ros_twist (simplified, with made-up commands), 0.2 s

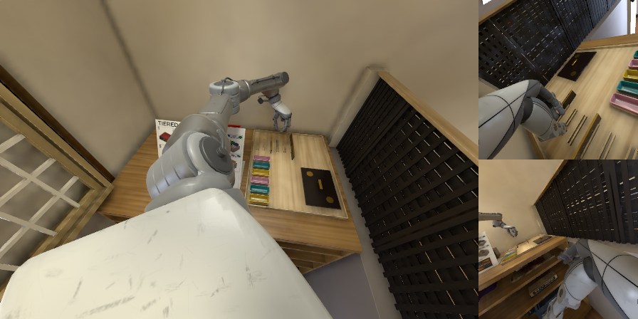R 139 -165 56, 0 85 -52, 99 8 14, 104, tips 9 -10 133, 25 112 135, 6 113 135, -11 113 131. L 602 629 140, -2 0 -100, -51 86 1, 14, tips 16 -35 134, 26 -66 135, 7 -66 135, -11 -44 72. Base. Head 64 48. Camera 86 74 694, 29 60 -75, 90 -43 0

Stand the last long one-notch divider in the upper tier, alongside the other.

right_twist: {linear: {x: 0.000, y: 0.000, z: 0.000}, angular: {x: 0.00, y: 0.00, z: 0.00}}
right_gripper: {position: 0.104}
right_thumb: {thumb_x: 0.000, thumb_y: 0.000, thumb_z: 0.000}
right_index: {index_x: 0.000, index_y: 0.000, index_z: 0.000}
right_middle: {middle_x: 0.000, middle_y: 0.000, middle_z: 0.000}
right_ring: {ring_x: 0.000, ring_y: 0.000, ring_z: 0.000}
left_twist: {linear: {x: 0.188, y: -0.088, z: -0.021}, angular: {x: -0.01, y: 0.00, z: 0.72}}
left_gripper: {position: 0.014}
left_thumb: {thumb_x: 0.000, thumb_y: 0.000, thumb_z: 0.000}
left_index: {index_x: 0.000, index_y: 0.000, index_z: 0.000}
left_middle: {middle_x: 0.000, middle_y: 0.000, middle_z: 0.000}
left_ring: {ring_x: 0.000, ring_y: 0.000, ring_z: 0.000}
cmd_vel: {linear: {x: 0.000, y: 0.000}, angular: {z: 0.00}}
head: {pan: 0.00, tilt: 0.00}
